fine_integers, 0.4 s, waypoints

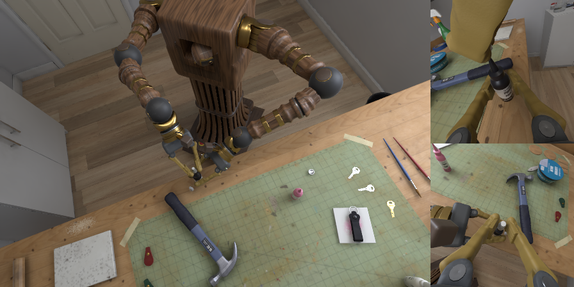R 597 221 148, 41 59 -69, 82 -57 0, 12. L 605 216 66, 83 -47 -31, -49 -87 0, 21. Camera 754 441 861, -33 -25 -91, -41 91 -10
59681,22074,14840,-23058,-11956,-9786,1215,60506,21606,6558,22503,-5978,16326,2052

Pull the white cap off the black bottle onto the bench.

59745,22091,16244,-23072,-11963,-9792,0,60494,21618,6583,22505,-5980,16327,1475
